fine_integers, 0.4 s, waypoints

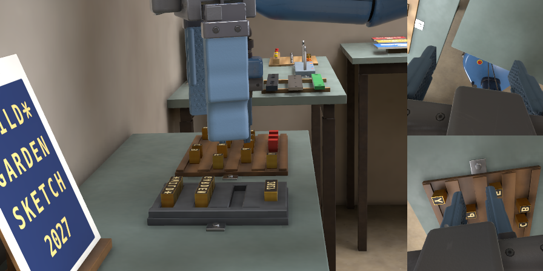R 439 -262 888, 0 0 -100, 98 -22 0, 28. L 550 265 1028, 0 0 -100, 0 -100 0, 94. Base. Camera 630 779 1125, -13 -97 -22, -99 14 -5
43865,-26172,88777,-24490,-19652,-29,2790,54985,26505,102826,31409,1,-5,9400,0,0,0

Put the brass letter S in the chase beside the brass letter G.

40422,-34052,88336,-24351,-19864,18,2790,54989,26478,102828,31416,0,-4,9400,3,-2,0
